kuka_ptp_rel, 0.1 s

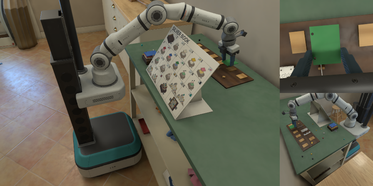R joints 22 45 60 6 61 -28, 749 -251 914, 27 -1 -96, 6 -100 3, 55. Torso joints 360. Base. Camera -38 -1033 1506, 23 73 -64, 95 -31 -1

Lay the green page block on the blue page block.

PTP_REL {A1 -1.56, A2 -3.02, A3 3.26, A4 -2.09, A5 -0.14, A6 3.12}
GRIP(46.1)
